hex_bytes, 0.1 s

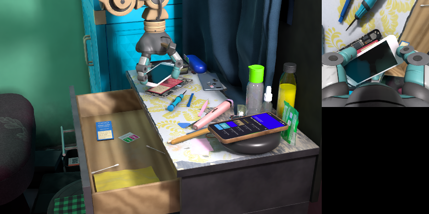R -25 419 1136, -1 100 -7, -100 0 6, 91, tips 0 -54 119, 51 29 120, -48 28 120. Camera 1224, -1 42 91, 100 3 0

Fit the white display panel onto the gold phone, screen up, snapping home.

7D67987F77F58068196D1800800800800800800800800800
